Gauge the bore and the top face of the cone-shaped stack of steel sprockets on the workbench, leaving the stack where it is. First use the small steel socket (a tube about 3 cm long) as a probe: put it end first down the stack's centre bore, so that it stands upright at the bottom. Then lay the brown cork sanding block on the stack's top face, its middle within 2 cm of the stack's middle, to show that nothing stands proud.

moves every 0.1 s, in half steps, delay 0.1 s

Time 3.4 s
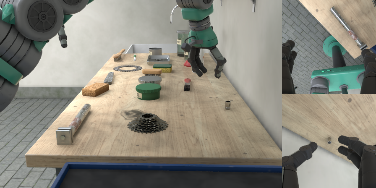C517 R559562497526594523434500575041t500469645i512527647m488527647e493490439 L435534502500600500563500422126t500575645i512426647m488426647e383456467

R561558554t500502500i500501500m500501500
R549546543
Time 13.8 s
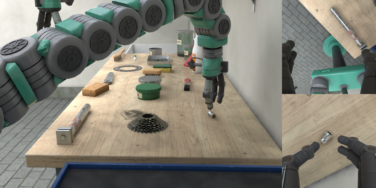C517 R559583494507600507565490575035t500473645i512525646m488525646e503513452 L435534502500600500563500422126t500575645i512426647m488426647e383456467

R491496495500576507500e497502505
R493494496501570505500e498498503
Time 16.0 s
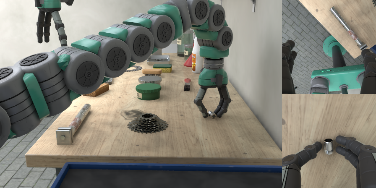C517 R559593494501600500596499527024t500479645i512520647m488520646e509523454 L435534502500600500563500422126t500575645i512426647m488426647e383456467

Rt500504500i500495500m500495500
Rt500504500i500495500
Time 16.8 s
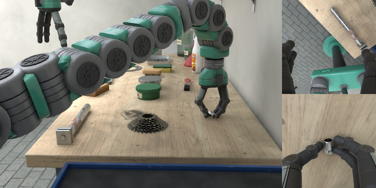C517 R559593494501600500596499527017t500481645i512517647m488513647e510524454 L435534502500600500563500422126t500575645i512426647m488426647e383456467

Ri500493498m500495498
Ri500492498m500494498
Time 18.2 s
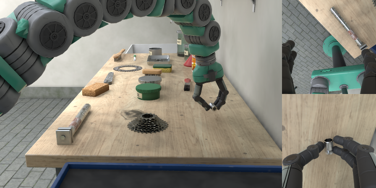C517 R559585494525595520596474507015t500482645i512517647m488513646e495498439 L435534502500600500563500422126t500575645i512426647m488426647e383456467

R496480491537534480500
R493486489541534482500
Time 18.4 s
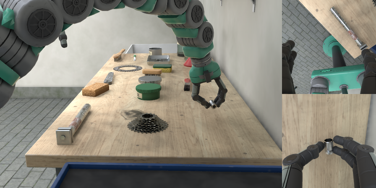C517 R558583494534590527594467493015t500482645i512516647m488513646e492494433 L435534502500600500563500422126t500575645i512426647m488426647e383456467

R493488484544534484500
R493498480546532485500
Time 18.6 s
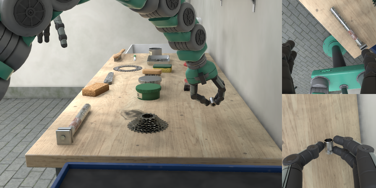C517 R558582493544583536590463476015t500482645i512516647m488513646e487491429 L435534502500600500563500422126t500575645i512426647m488426647e383456467

R494502478547532488500
R494510478548530489500
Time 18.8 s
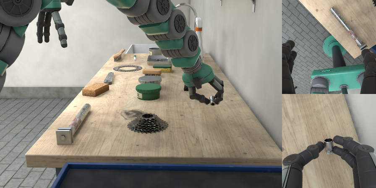C517 R557581491553574543584463460015t500482645i512516647m488513646e482491428 L435534502500600500563500422126t500575645i512426647m488426647e383456467

R497510477548526489500
R497512477550524490500
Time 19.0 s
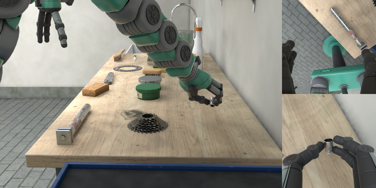C517 R557582489560563549577468445015t500482645i512516647m488513646e479494428 L435534502500600500563500422126t500575645i512426647m488426647e383456467

R496514479550522490500
R496516479550518490500
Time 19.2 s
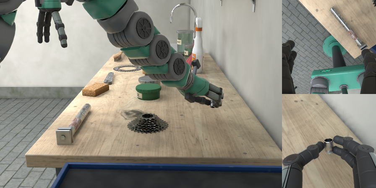C517 R557582487567552554571477434015t500482645i512516647m488513646e478498427 L435534502500600500563500422126t500575645i512426647m488426647e383456467

R494520478549514487500
R494518478549512487500
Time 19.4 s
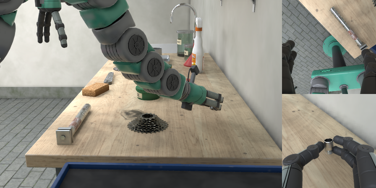C517 R557583485572539557566487426015t500482645i512516647m488513646e481503425 L435534502500600500563500422126t500575645i512426647m488426647e383456467

R495516481541508489500
R497510489523504493500
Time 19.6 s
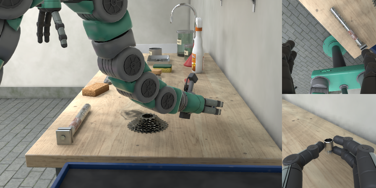C517 R556585482576526560563496422015t500482645i512516647m488513646e485510422 L435534502500600500563500422126t500575645i512426647m488426647e383456467

hold
hold
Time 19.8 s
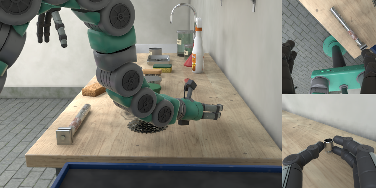C517 R556586481577521560562500421015t500482645i512516647m488513646e486512422 L435534502500600500563500422126t500575645i512426647m488426647e383456467

hold
hold
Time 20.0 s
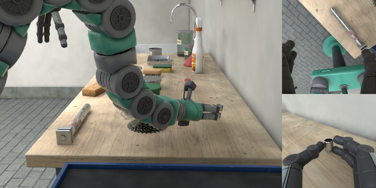C517 R556586481577521560562500421015t500482645i512516647m488513646e486512422 L435534502500600500563500422126t500575645i512426647m488426647e383456467

R503514499504500500500
R504528498
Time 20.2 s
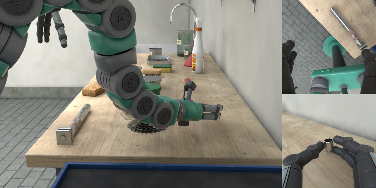C517 R556586481577520561562500421015t500482645i512516647m488513646e487513422 L435534502500600500563500422126t500575645i512426647m488426647e383456467

R504532498504500500500e514530508
R501524498
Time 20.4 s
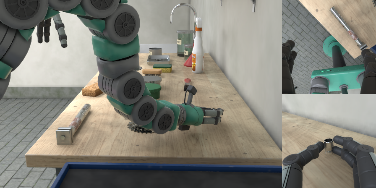C517 R556590481577519561562502421015t500482645i512516647m488513646e489517423 L435534502500600500563500422126t500575645i512426647m488426647e383456467

R500514500
Rt500506498i500494498m500496498
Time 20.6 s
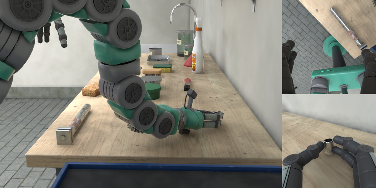C517 R556592481577519561562502421015t500482645i512516647m488513646e490518423 L435534502500600500563500422126t500575645i512426647m488426647e383456467

Rt500502499i500498499m500499499
Rt500499500i500501500m500501500
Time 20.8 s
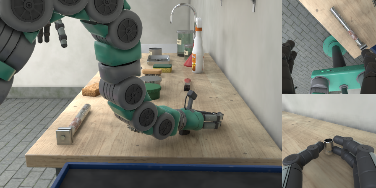C517 R556592481577519561562502421016t500482645i512517647m488513646e490518424 L435534502500600500563500422126t500575645i512426647m488426647e383456467

Rt500499500m500501500
Rt500498500i500502500m500502500
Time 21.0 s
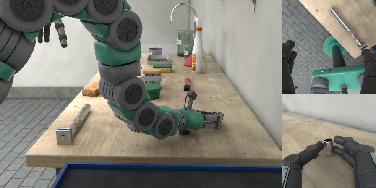C517 R556592481577519561562502421018t500481646i512518647m488514646e490518424 L435534502500600500563500422126t500575645i512426647m488426647e383456467

Rt500498500i500503500m500503500
Rt500495500i500506500m500507500
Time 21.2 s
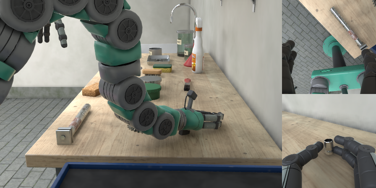C517 R556592481577519561562502421020t500480646i512519647m488515646e490518424 L435534502500600500563500422126t500575645i512426647m488426647e383456467

Rt500493500i500508500m500511500
Ri500506500m500509500
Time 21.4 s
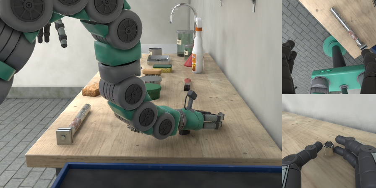C517 R556592481577519561562502421029t500476646i512523647m488520646e490518424 L435534502500600500563500422126t500575645i512426647m488426647e383456467

hold
hold
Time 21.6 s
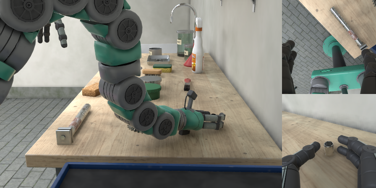C517 R556592481577519561562502421036t500473646i512526647m488526646e490518424 L435534502500600500563500422126t500575645i512426647m488426647e383456467

hold
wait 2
R502498501490500513500t500501500i500499499m500499500
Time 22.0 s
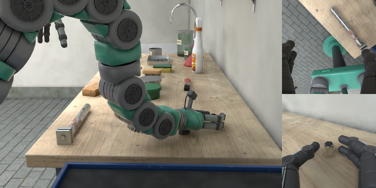C517 R556592481577519561562502421036t500473646i512526647m488526646e490518424 L435534502500600500563500422126t500575645i512426647m488426647e383456467

R502494501481500524500
R501490503477500528500
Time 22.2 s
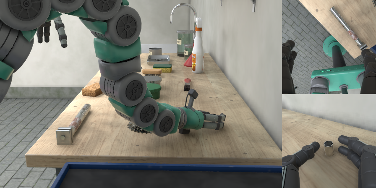C517 R557591481575529560562502421035t500473646i512525646m488525646e488513422 L435534502500600500563500422126t500575645i512426647m488426647e383456467

R499494502475498532500
R499496502474498533500
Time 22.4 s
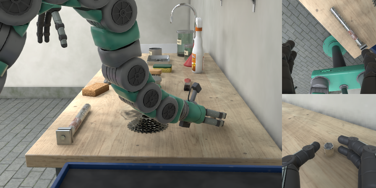C517 R556592481571542557562502421035t500474646i512525646m488525646e486506421 L435534502500600500563500422126t500575645i512426647m488426647e383456467

R503490502475500532500
R502494501473500531500
